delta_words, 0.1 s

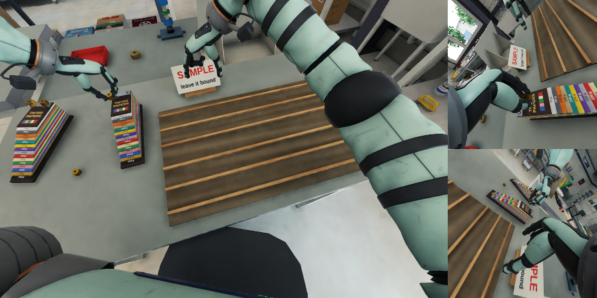R -63 272 381, 0 100 0, -100 0 -1, 50, tips 13 -3 104, 12 82 105, 5 36 62. L -324 301 343, 0 100 -2, -73 -1 -69, 10, tips 13 -27 104, 20 -49 105, 5 -51 105. Base. Head 9 49. Camera 424, -3 87 49, 100 3 0

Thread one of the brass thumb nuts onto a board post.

R right 0 close 1t499501500i500500500m500501499 L right 3 down 5 away 42 tipaway 1 ccw 9 close 10t499496499i499501500m500503499
